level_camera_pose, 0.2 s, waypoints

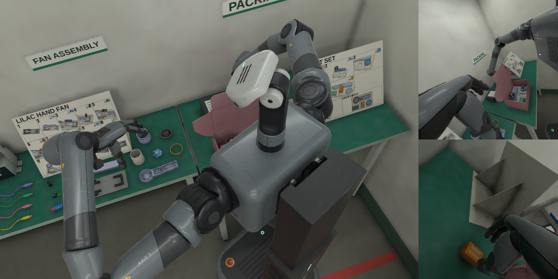R 158 1167 1046, -4 98 -21, 97 -2 -24, 46, tips 17 16 123, 26 78 125, 6 78 124, -13 40 67. L -306 774 535, 28 96 11, -45 23 -87, 96, tips 17 13 122, 29 -106 123, 6 -107 125, -18 -107 121. Base. Camera 2004, -8 81 58, 99 10 0
R539792512496598479597498476046t500500500i500500500m500500500r500500500 L423693384528596511455523413096t500500500i500500500m500500500r500500500 B500500500

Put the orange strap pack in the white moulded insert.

R539796512i500501500 L423693384527596511455523413096
